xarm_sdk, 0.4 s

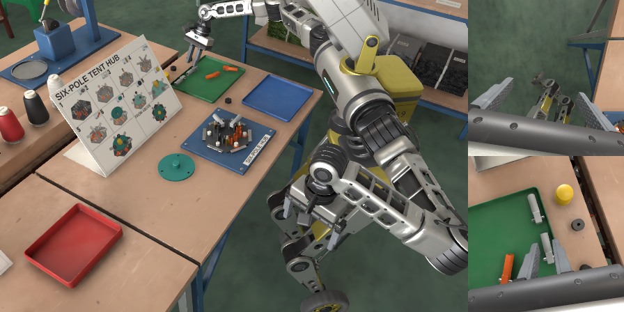R 437 -606 58, 36 22 -91, 69 -72 9, 23. L 271 377 240, 0 0 -100, 60 -80 0, 110. Base. Camera 558 859 997, -15 -68 -71, -98 18 4
right.set_servo_cartesian([436.6, -606.1, 57.6, 174.1, -24.0, 46.2])
right.set_gripper_position(181)
left.set_servo_cartesian([271.0, 377.0, 240.3, 180.0, 0.1, 37.1])
left.set_gripper_position(850)
base.move(0.0, 0.0, 0.0)

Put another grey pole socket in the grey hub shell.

right.set_servo_cartesian([435.6, -606.4, 56.0, 174.1, -22.2, 46.2])
left.set_servo_cartesian([270.8, 377.3, 240.2, 180.0, 0.1, 37.1])
